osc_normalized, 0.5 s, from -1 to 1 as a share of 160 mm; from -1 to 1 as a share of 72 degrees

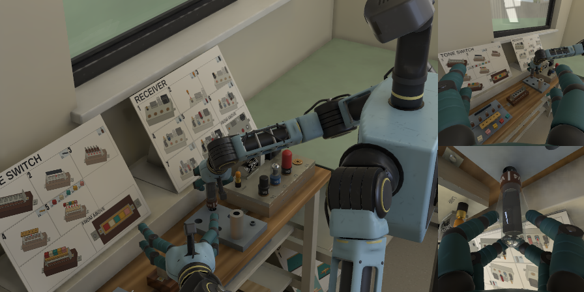R 600 -213 111, 42 -48 -77, 75 66 0, 33, tips 18 -23 130, 19 27 131, -19 4 125, -19 -5 125. L 362 376 420, 63 -78 -7, -78 -63 -2, 112, tips 19 66 131, 19 -66 131, -19 -66 131, -19 66 131. Base. Camera -176 1293 1241, 38 -77 -52, -90 -43 -2

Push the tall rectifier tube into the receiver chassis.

[-0.029, -0.151, 0.528, -0.004, -0.003, 0.033, 0.67, 0.000, 0.000, 0.000, 0.000, 0.000, 0.000, 0.000, 0.000, 0.000, 0.000, 0.000, 0.000, -0.002, 0.000, 0.001, 0.000, 0.000, 0.000, -1.00, 0.000, 0.000, 0.000, 0.000, 0.000, 0.000, 0.000, 0.000, 0.000, 0.000, 0.000, 0.000, 0.000, 0.000, 0.000]
